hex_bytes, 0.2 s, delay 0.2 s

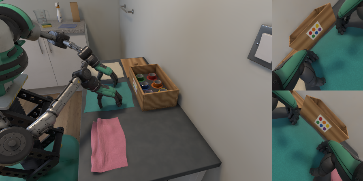R -129 517 629, 0 100 0, 92 0 39, 69, tips 15 5 124, 21 89 126, 4 88 125, -13 89 122, -28 91 109. L -165 517 811, 1 100 0, -100 1 0, 69, tips 15 -5 124, 21 -89 126, 4 -89 125, -13 -89 122, -28 -91 108. Base. Camera 1312, 1 56 83, 100 -2 0

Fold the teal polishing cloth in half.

80080080080080080082880087880080079480080277F7FB8007868008007838018008008008008008008477FF77F8008008737FF7FF8707FE80087A800800886803800800800
